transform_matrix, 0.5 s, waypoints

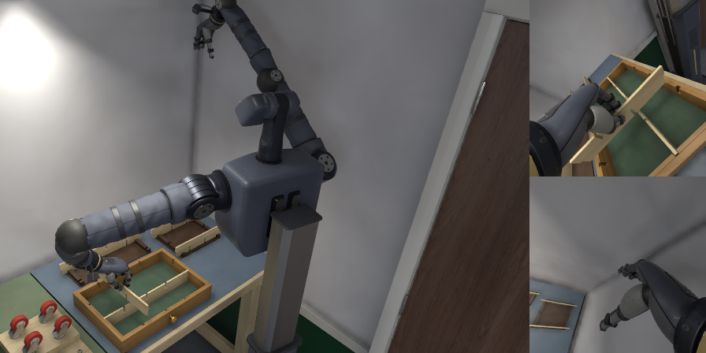R 629 -84 815, 0 0 -100, 100 0 0, 96, tips 15 -12 123, 21 106 124, 4 106 125, -13 107 122, -28 104 102. L 287 372 121, -1 -16 -99, 3 99 -16, 0, tips 16 -42 124, 21 -60 126, 4 -54 123, -9 -33 67, -20 -33 62. Base. Camera -925 786 1301, 68 -55 -49, -56 -82 12
right matrix: 0.000 1.000 -0.001 0.629 1.000 0.000 0.000 -0.084 0.000 -0.001 -1.000 0.815; gripper: 0.096; thumb: 0.015 -0.012 0.123; index: 0.021 0.106 0.124; middle: 0.004 0.106 0.125; ring: -0.013 0.107 0.122; little: -0.028 0.104 0.102
left matrix: -1.000 0.026 -0.012 0.287 0.028 0.986 -0.163 0.372 0.008 -0.164 -0.987 0.121; gripper: 0.000; thumb: 0.016 -0.042 0.124; index: 0.021 -0.060 0.126; middle: 0.004 -0.054 0.123; ring: -0.009 -0.033 0.067; little: -0.020 -0.033 0.062
base: 0.000 0.000 0.000

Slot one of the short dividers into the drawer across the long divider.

right matrix: 0.000 1.000 -0.001 0.629 1.000 0.000 0.000 -0.085 0.000 -0.001 -1.000 0.815
left matrix: -0.996 0.089 -0.028 0.279 0.093 0.983 -0.157 0.383 0.014 -0.159 -0.987 0.115; thumb: 0.016 -0.062 0.114; index: 0.021 -0.050 0.123; middle: 0.005 -0.044 0.118; little: -0.019 -0.033 0.062
